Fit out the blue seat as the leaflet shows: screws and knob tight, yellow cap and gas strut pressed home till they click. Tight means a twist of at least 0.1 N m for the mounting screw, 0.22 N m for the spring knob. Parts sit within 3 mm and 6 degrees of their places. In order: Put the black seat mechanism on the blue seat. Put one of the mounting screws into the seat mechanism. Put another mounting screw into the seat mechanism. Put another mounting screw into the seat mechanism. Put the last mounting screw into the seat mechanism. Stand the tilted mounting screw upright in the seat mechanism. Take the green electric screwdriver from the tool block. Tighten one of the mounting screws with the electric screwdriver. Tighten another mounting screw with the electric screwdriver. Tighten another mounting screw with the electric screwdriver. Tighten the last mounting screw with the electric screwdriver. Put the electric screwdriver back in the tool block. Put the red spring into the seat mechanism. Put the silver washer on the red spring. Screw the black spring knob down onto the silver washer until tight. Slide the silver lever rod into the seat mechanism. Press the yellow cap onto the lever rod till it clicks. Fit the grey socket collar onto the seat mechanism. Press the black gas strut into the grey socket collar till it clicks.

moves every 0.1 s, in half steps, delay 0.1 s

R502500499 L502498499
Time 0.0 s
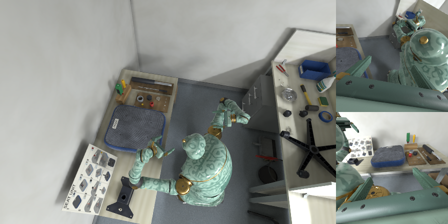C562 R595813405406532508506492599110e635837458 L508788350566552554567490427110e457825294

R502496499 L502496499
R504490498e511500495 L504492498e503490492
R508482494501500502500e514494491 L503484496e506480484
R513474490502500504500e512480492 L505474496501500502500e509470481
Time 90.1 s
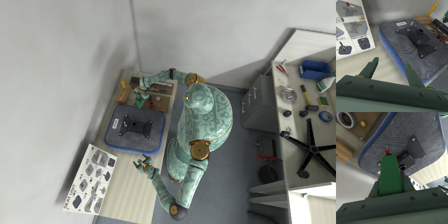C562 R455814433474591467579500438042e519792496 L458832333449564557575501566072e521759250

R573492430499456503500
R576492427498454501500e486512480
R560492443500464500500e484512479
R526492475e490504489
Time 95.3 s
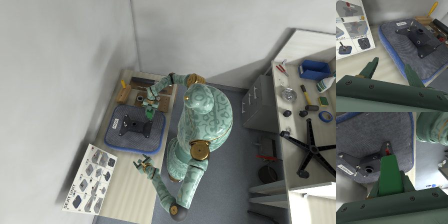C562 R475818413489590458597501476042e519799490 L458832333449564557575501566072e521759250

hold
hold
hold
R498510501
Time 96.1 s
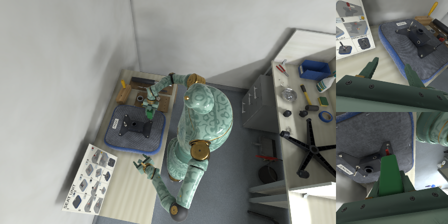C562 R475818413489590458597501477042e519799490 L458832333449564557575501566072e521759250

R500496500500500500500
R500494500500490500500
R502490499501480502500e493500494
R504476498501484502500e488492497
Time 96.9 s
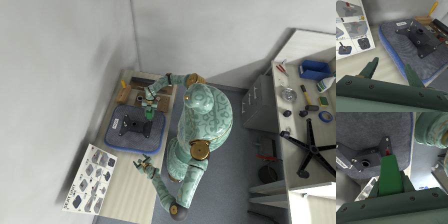C562 R474813404493590458599501487042e509797483 L458832334449564557575501566072e521759250

R483494402498504501500e449510415
R486494403e458510409
R487494411e464504418
R491494442
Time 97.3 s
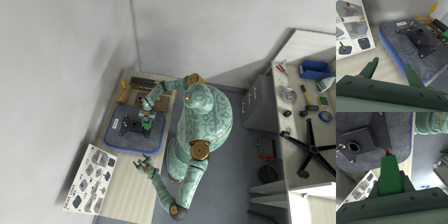C562 R470812383492590458599501485042e499798465 L458832333449564557575501566072e521759250

R497496479500502500500
hold
hold
hold
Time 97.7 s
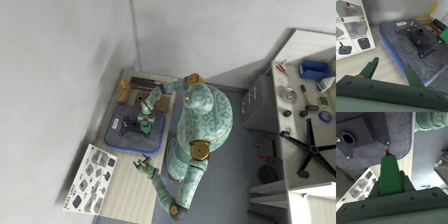C562 R470812380492590458599501484042e498798462 L458832333449564557575501566072e521759250

hold
R501500502
R501500502
hold
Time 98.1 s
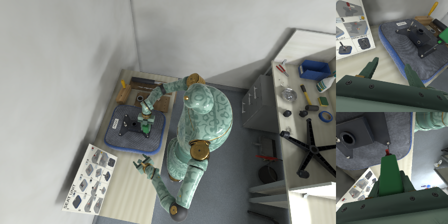C562 R470813380492590458599501484042e498798462 L458832333449564557575501566072e521759250

hold
R502512499
R502526499
R502524499
R502514499
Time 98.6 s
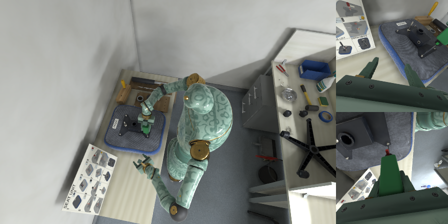C562 R470816380492590458599501484042e500800462 L458832333449564557575501566072e521759250

R500510500498500501500
R500514500
R500516500
hold
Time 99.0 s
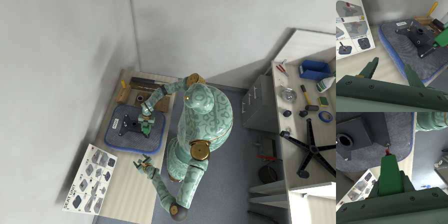C562 R470817380492590458599501484042e501801462 L458832333449564557575502566072e521759250

hold
hold
hold
hold
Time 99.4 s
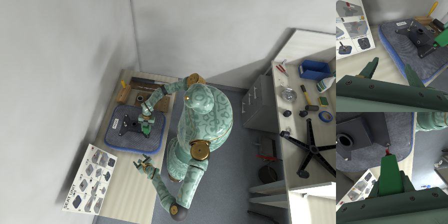C562 R470817380492590457599501485042e501801462 L458832333449564557575501566072e521759250

R499516498
hold
hold
R500516500
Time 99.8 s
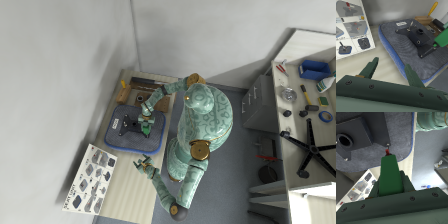C562 R470817380492590458599501485042e501801462 L458832333449564557575502566072e521759250

hold
hold
hold
hold
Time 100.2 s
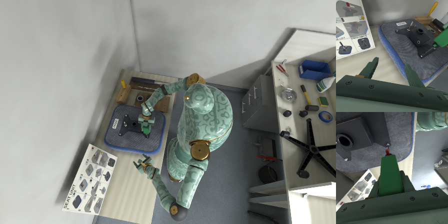C562 R470817380492590457599501484042e501801462 L458832333449564557575502566072e521759250

R499514498
hold
hold
hold
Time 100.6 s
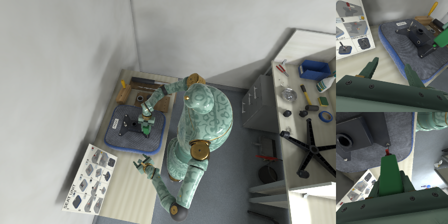C562 R470818380492590457599501484042e501801462 L458832333449564557575502566072e521759250

R500514500
hold
hold
hold
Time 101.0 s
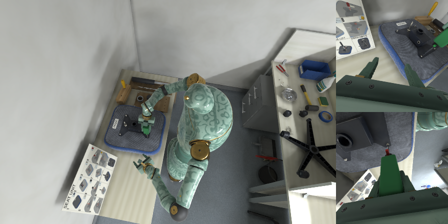C562 R470818380492590457599502485042e501802462 L458832333449564557575502566072e521759250

hold
hold
hold
R500512500
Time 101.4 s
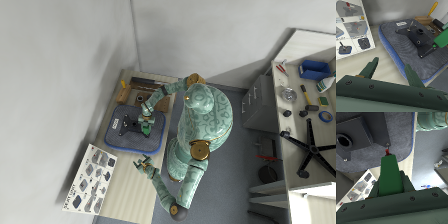C562 R470818380492590457599501485042e502802462 L458832333449564557575501566072e521759250

hold
R500512500
hold
hold
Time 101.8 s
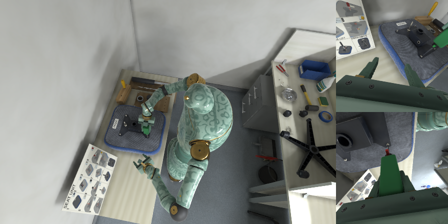C562 R470818380492590457599502485042e502802462 L458832333449564557575501566072e521759250

hold
hold
R497514499
hold
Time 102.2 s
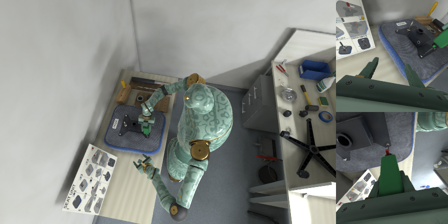C562 R470818380492590457599502486042e502802462 L458832333449564557575501566072e521759250

R498514501
hold
hold
R500506500
R500498500500502500500
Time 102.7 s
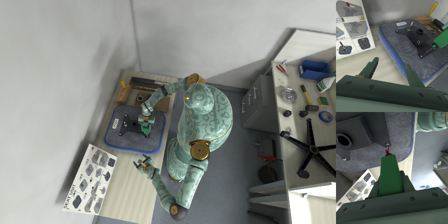C562 R470818380493590457599501486042e501802462 L458832333449564557575501566072e521759250

R502496499500490500500e499502494
R504492498500480500500e497498493
R504478498500484500500
R494466501
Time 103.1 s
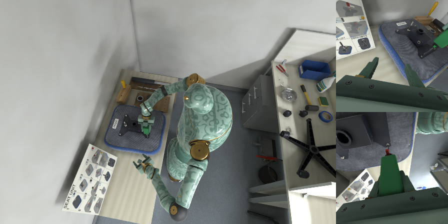C562 R470817380497590457600501495042e500801461 L458832333449564557575501566072e521759250

R456476505500502500500
R417490508500506500500
R399494510500506500500e477484471
R396494509499506503500
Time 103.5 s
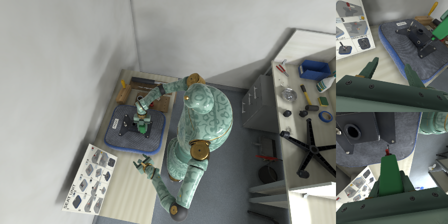C562 R461814381497590457600501494042e496796460 L458832333449564557575501566072e521759250

R396496509499508503500
R397496511501508502500
R399496510501508502500
R398494508499508503500
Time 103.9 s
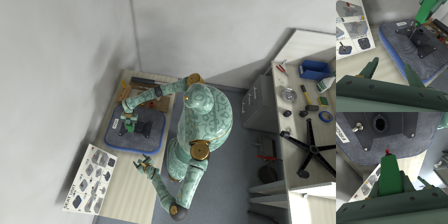C562 R435813383495590457599501489042e488789449 L458832333449564557575501566072e521759250

R396494509501506502500
R402494508501506502500
R441496506
hold
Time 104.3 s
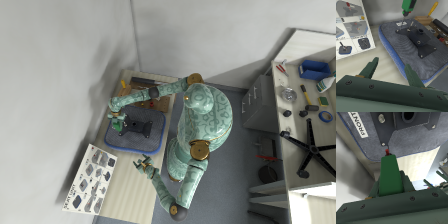C562 R414813384493590458599501486042e482776439 L458832333449564557575501566072e521759250

hold
R501496502
hold
hold
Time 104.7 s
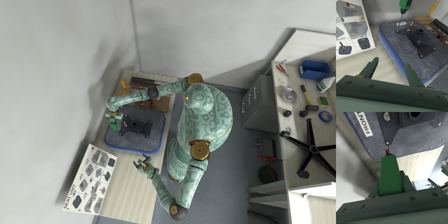C562 R413813384492590458599502485042e482776439 L458832333449564557575501566072e521759250

R502510499500502500500
R503522501
R501522502
R500514500
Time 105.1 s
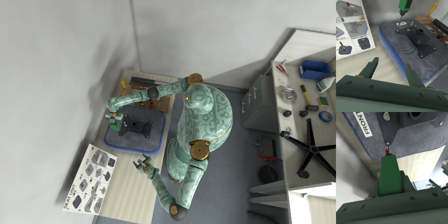C562 R413816384492590458599502484042e482778439 L458832333449564557575501566072e521759250

R502510499
R502512499
R500514500
hold
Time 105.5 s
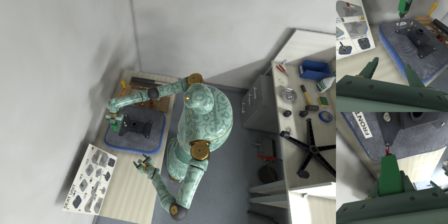C562 R413817384491591458599502484042e482778438 L458832333449564557575502566072e521759250

hold
hold
hold
hold
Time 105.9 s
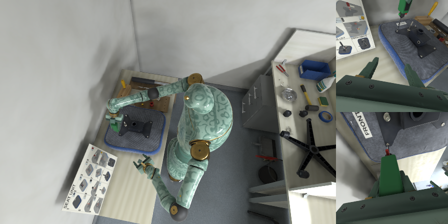C562 R413817384492591458599502484042e482777438 L458832333449564557575501566072e521759250

R500514500
hold
hold
hold
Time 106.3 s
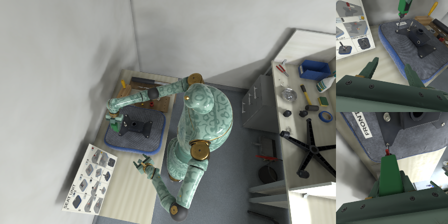C562 R413817384492591458599502484042e482777438 L458832333449564557575501566072e521759250

hold
hold
hold
R500512500
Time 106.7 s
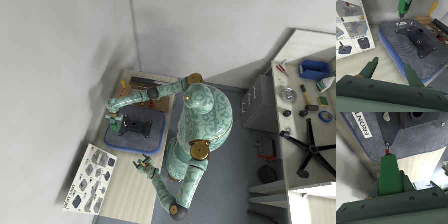C562 R413818384492591458599502484042e482777438 L458832333449564557575501566072e521759250

hold
R500512500
hold
hold
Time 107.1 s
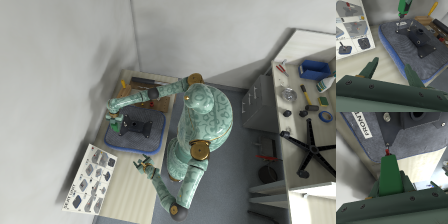C562 R413818384492591458599502484042e482777438 L458832333449564557575502566072e521759250

R500512500
hold
hold
R500512500
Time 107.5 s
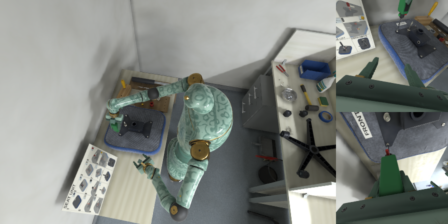C562 R413818384492591458599502484042e482777438 L458832333449564557575501566072e521759250

hold
hold
R500512500
hold
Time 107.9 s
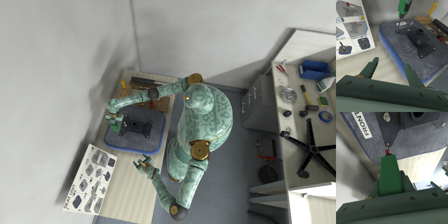C562 R413818384492591458599502484042e482778438 L458832333449564557575501566072e521759250

hold
R501512502
hold
R500512500
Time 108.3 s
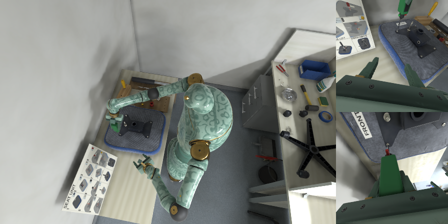C562 R413818384492591458599502484042e482778438 L458832333449564557575501566072e521759250

hold
hold
hold
R500512500
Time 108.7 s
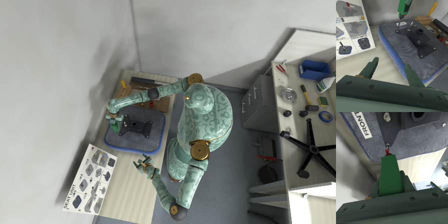C562 R413818384492591458599502485042e482778438 L458832333449564557575501566072e521759250

hold
hold
hold
hold
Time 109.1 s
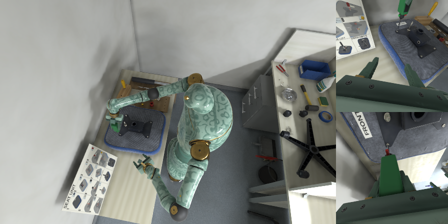C562 R413818384493591458599502486042e482777438 L458832333449564557575501566072e521759250

hold
hold
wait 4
R500504500
R502496499497502499500
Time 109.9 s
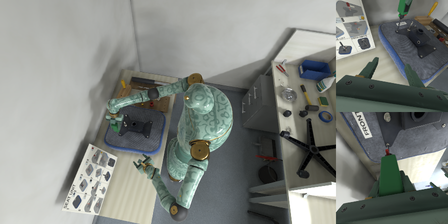C562 R413818384492591458599502486042e482778438 L458832333449564557575501566072e521759250

R504496498497490499500
R505492497497480499500
R504478498500484500500
R504460503
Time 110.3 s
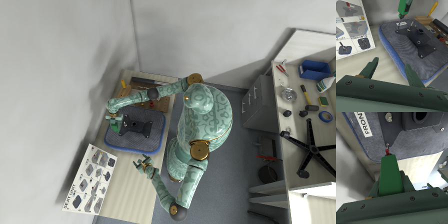C562 R414818384496590458600502493042e482776437 L458832333449564557575501566072e521759250

R507444530500500500500
R510436559
R514436577500502500500
R516444581
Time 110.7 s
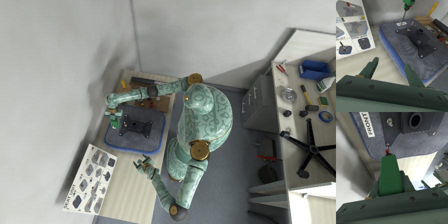C562 R415806392496590458600502495042e481775446 L458832333449564557575501566072e521759250

R516466585
R516490590499500498500
R516518592499502498500
R517540587500502500500
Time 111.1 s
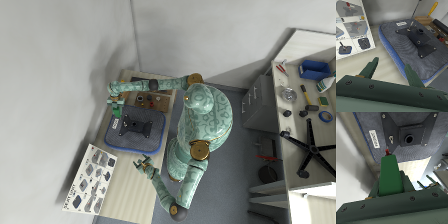C562 R418801411496590457600501494042e484777461 L458832333449564557575501566072e521759250

R516556581
R513556571
R508536545
hold
